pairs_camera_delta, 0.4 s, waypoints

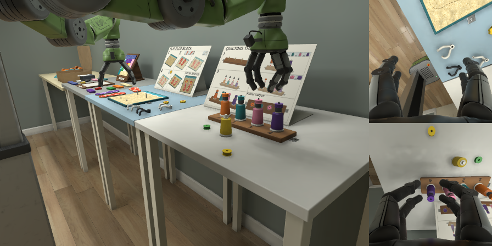R 229 -105 682, 5 94 32, -60 -23 77, 37, tips 19 -27 147, 18 26 147, -18 26 146, -18 -26 147. L -302 -182 1096, 5 95 32, 99 -9 12, 126, tips 18 74 147, 18 -74 147, -18 -74 147, -18 74 147. Base. Camera 297, -5 -95 -32

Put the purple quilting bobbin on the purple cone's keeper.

R: position x=-31 y=-5 z=-26 rotation rx=-0.6 ry=+0.1 rz=+0.8 grip=+1 thumb thumb_x=+0 thumb_y=+1 thumb_z=+0 index index_x=+0 index_y=+1 index_z=+0 middle middle_x=+0 middle_y=+0 middle_z=+0 ring ring_x=+0 ring_y=+0 ring_z=+0 | L: position x=+0 y=+0 z=+0 rotation rx=+0.1 ry=+0.0 rz=+0.0 | base forward=+1 left=+0 turn_left=+0.0
